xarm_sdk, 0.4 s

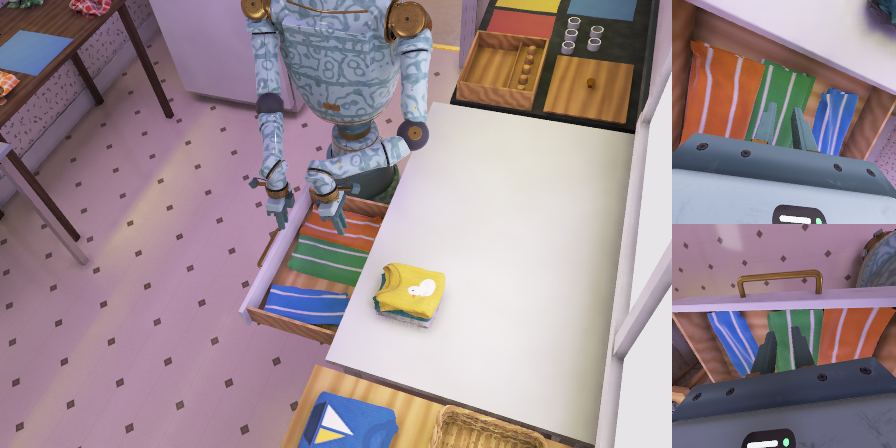R 520 -35 846, 17 2 -98, -97 -16 -17, 22. L 485 152 847, 14 28 -95, 98 10 18, 22. Base. Camera 1442 700 2279, -53 -31 -79, -37 92 -11
right.set_servo_cartesian([520.2, -35.0, 846.5, -170.0, -0.3, -80.5])
right.set_gripper_position(168)
left.set_servo_cartesian([485.4, 152.4, 847.2, 169.5, -15.1, 98.9])
left.set_gripper_position(170)
base.move(0.0, 0.0, 0.0)

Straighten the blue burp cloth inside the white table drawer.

right.set_servo_cartesian([520.2, -34.6, 846.7, -170.0, -0.4, -80.5])
left.set_servo_cartesian([485.4, 152.8, 847.1, 169.6, -15.1, 98.9])
base.move(44.6, 6.9, 0.4)
